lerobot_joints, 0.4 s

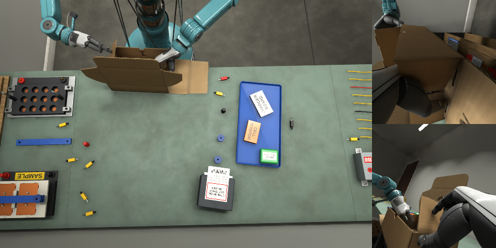R joints -8 25 -4 100 118 -55 -76, 366 -133 101, 17 82 -55, 54 39 75, 34, tips 15 13 124, 15 80 126, 6 44 74. L joints 19 33 -48 102 35 -29 -62, 461 82 19, 72 -4 -69, 2 100 -3, 0, tips 15 -35 124, 21 -49 125, 5 -50 124. Torso joints 355. Base. Camera 898 159 1007, -24 1 -97, 2 100 0
{"right_j1.pos": -8.1, "right_j2.pos": 24.8, "right_j3.pos": -4.2, "right_j4.pos": 99.7, "right_j5.pos": 118.1, "right_j6.pos": -54.9, "right_j7.pos": -75.9, "right_grip.pos": 35, "right_thumb_x.pos": 15.1, "right_thumb_y.pos": 13.1, "right_thumb_z.pos": 124.4, "right_index_x.pos": 15.2, "right_index_y.pos": 80.0, "right_index_z.pos": 125.9, "right_middle_x.pos": 6.4, "right_middle_y.pos": 43.9, "right_middle_z.pos": 74.4, "left_j1.pos": 18.7, "left_j2.pos": 32.7, "left_j3.pos": -48.0, "left_j4.pos": 102.3, "left_j5.pos": 34.7, "left_j6.pos": -29.1, "left_j7.pos": -62.3, "left_grip.pos": 0, "left_thumb_x.pos": 15.1, "left_thumb_y.pos": -35.2, "left_thumb_z.pos": 124.2, "left_index_x.pos": 20.9, "left_index_y.pos": -49.2, "left_index_z.pos": 124.7, "left_middle_x.pos": 4.6, "left_middle_y.pos": -49.8, "left_middle_z.pos": 124.2, "t1.pos": 354.9, "forward.pos": 0.0, "left.pos": 0.0, "turn_left.pos": 0.0}

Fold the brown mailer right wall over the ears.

{"right_j1.pos": -1.6, "right_j2.pos": 32.5, "right_j3.pos": -12.7, "right_j4.pos": 106.8, "right_j5.pos": 102.2, "right_j6.pos": -50.3, "right_j7.pos": -65.7, "right_grip.pos": 36, "right_thumb_x.pos": 15.2, "right_thumb_y.pos": 13.6, "right_thumb_z.pos": 124.3, "right_index_x.pos": 15.2, "right_index_y.pos": 81.7, "right_index_z.pos": 125.3, "right_middle_x.pos": 6.4, "right_middle_y.pos": 43.9, "right_middle_z.pos": 74.5, "left_j1.pos": 18.9, "left_j2.pos": 32.6, "left_j3.pos": -48.8, "left_j4.pos": 100.5, "left_j5.pos": 35.3, "left_j6.pos": -27.8, "left_j7.pos": -63.2, "left_grip.pos": 0, "left_thumb_x.pos": 16.0, "left_thumb_y.pos": -45.4, "left_thumb_z.pos": 120.9, "left_index_x.pos": 20.6, "left_index_y.pos": -43.8, "left_index_z.pos": 122.6, "left_middle_x.pos": 4.6, "left_middle_y.pos": -49.8, "left_middle_z.pos": 124.3, "t1.pos": 354.4, "forward.pos": 0.1, "left.pos": 0.2, "turn_left.pos": 0.0}
